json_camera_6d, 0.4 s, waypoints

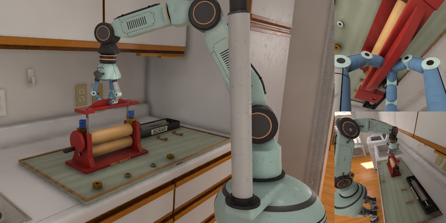R -220 -29 1067, -5 97 22, -76 -18 63, 8, tips 0 -20 133, 7 6 132, -4 6 132. Base. Camera 426, 4 -98 -21
{"arm": {"position": [-0.220, -0.029, 1.067], "rotation": [-0.652, 0.140, -0.745, -0.757, -0.180, 0.628], "gripper": 0.008, "thumb": [0.000, -0.020, 0.133], "index": [0.007, 0.006, 0.132], "middle": [-0.004, 0.006, 0.132]}, "base": [0.000, 0.000, 0.000]}

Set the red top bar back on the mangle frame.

{"arm": {"position": [-0.220, -0.024, 1.068], "rotation": [-0.652, 0.139, -0.746, -0.757, -0.179, 0.628], "gripper": 0.000, "thumb": [0.000, -0.004, 0.123], "index": [-0.008, -0.005, 0.117], "middle": [0.011, -0.007, 0.116]}, "base": [0.000, 0.000, 0.000]}
